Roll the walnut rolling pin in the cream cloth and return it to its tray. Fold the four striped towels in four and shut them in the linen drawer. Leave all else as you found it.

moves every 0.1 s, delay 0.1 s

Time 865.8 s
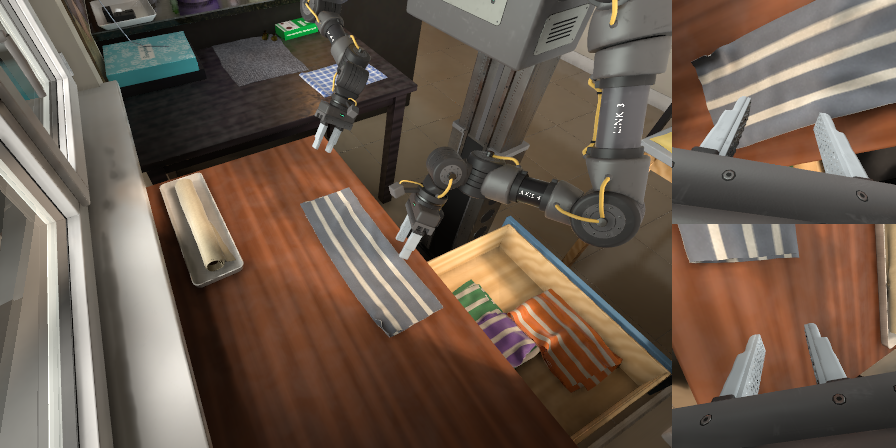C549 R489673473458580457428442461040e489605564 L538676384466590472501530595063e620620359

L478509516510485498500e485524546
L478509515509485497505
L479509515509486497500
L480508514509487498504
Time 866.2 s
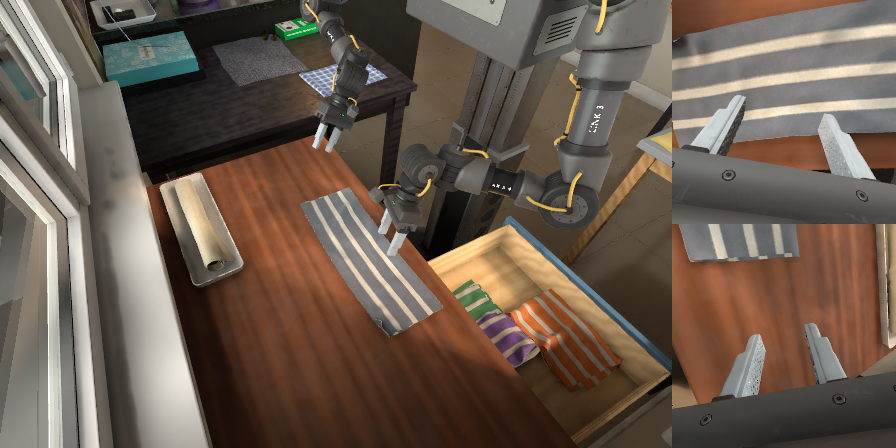C549 R489673474459580457428442461040e489606564 L529679390474594478482517597072e616631379

L483508514509487498500
L485507513508487498505
L487507511507488498500
L488505508507490498504
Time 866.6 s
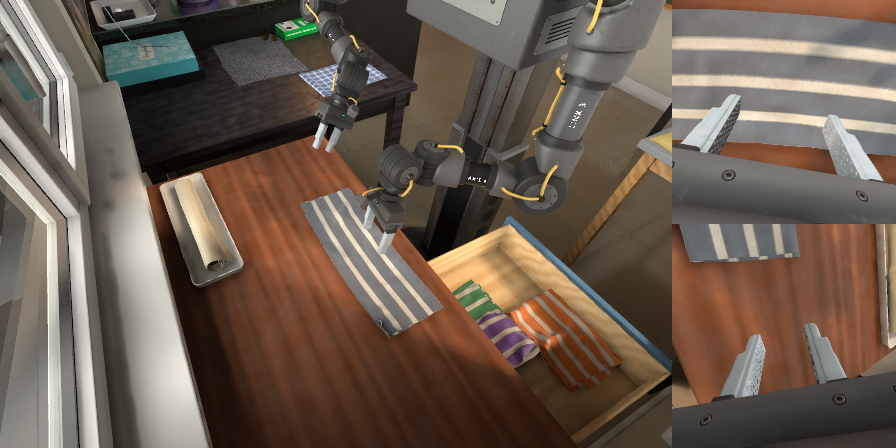C549 R489673474458580457428442461040e489606564 L523683396481597486465506593081e607635393

L492504506506491498500
L495502504505493499500
hold
L500500500501499500500
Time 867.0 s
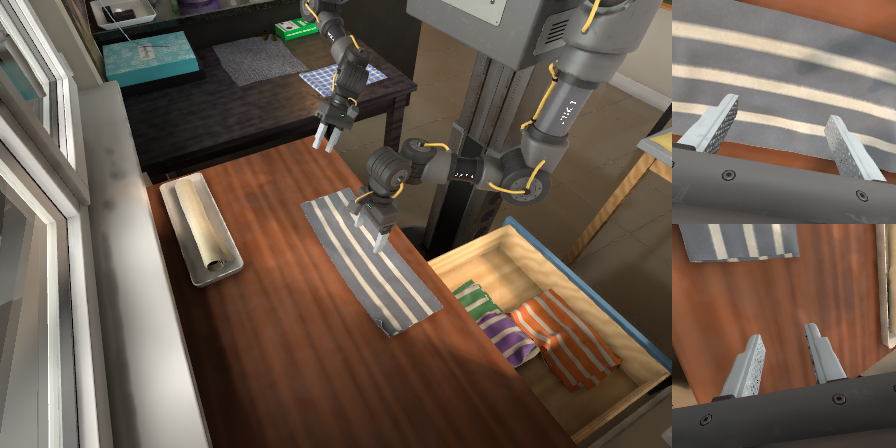C549 R489673474459580457428442461040e489606564 L520684398484598492454500589085e602635401

hold
hold
L500502500
L499505500
L499508500
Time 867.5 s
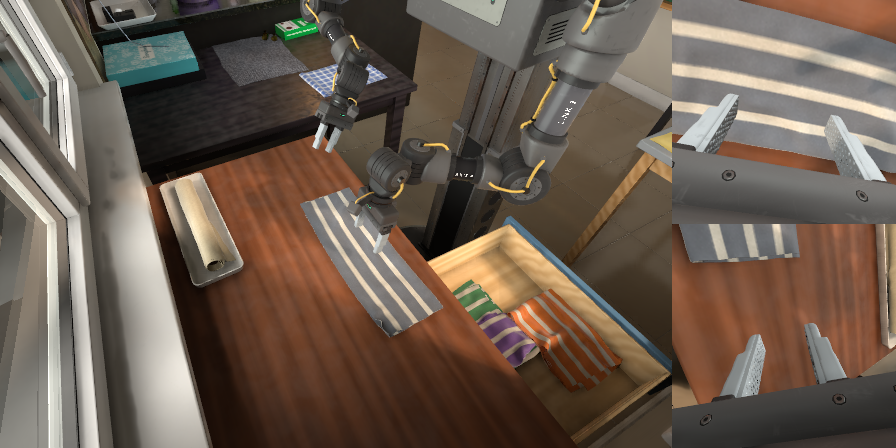C549 R489673474459580457428442461040e489606564 L520684398484598492454500589085e602636402

L499511499
L499514499
L499515499500500499500
L498514499
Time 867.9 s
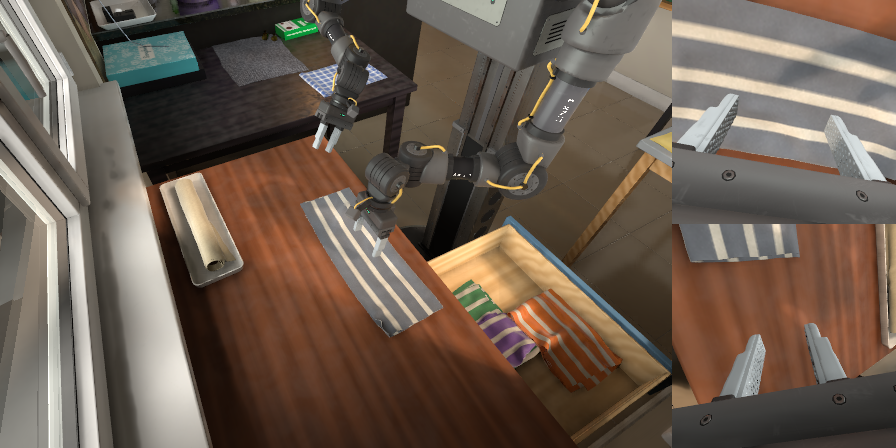C549 R489673474459580457428442461040e489606564 L519689397484598492454500589085e601636407

L498512499
L499510499
L500507499
hold
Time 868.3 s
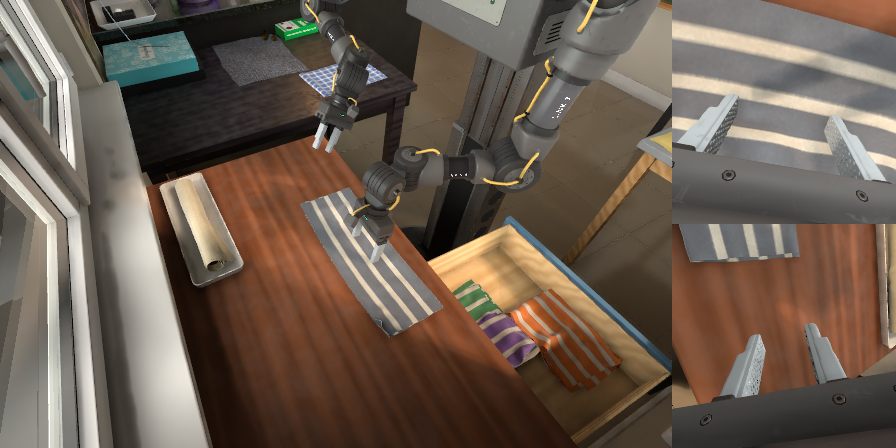C549 R489673474459580457428442461040e489606564 L518694397485599492454500589085e600636412

hold
hold
L500501500
L500502500
L500503500
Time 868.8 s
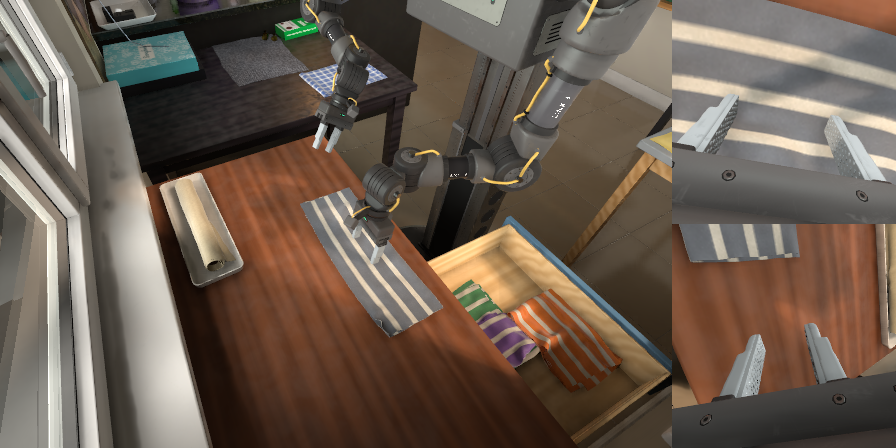C549 R489673474459580457428442461040e489606564 L519695397485599492454500589085e600636413

L499503500
L499503500
L499503499
L500503499500500500495
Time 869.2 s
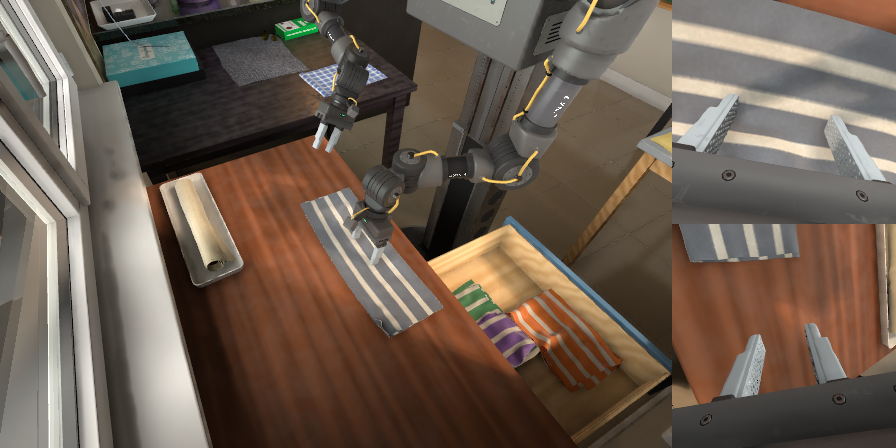C549 R489673474459580457428442461040e489606564 L518696397485599492454500589085e600636414

L500503500
L500503500
L500503500
L500504500500500500493
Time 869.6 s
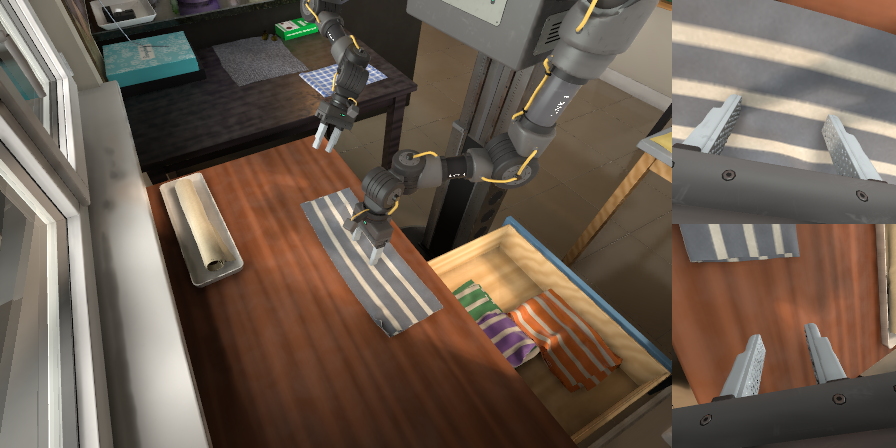C549 R489673474459580457428442461040e489606564 L518697397485599492454500589080e599636415

hold
hold
L500503499
L500503499500499500496
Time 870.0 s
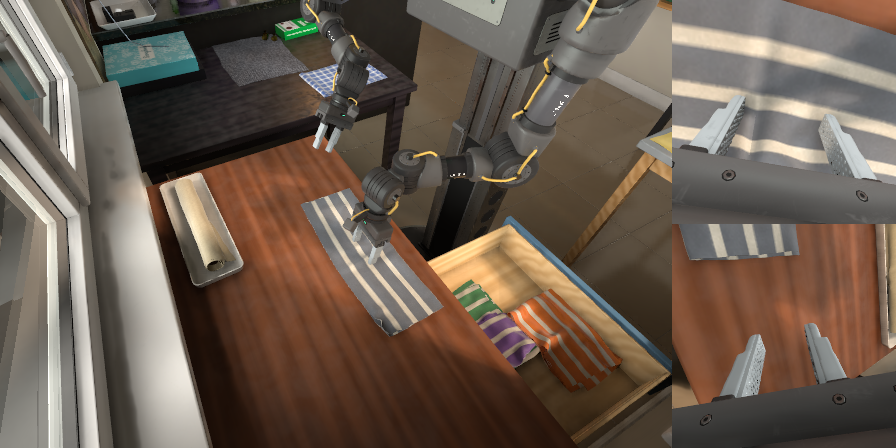C549 R489673474458580457428442461040e489606564 L518697397485599492454500589073e599636415

hold
hold
hold
L501503500500500500494
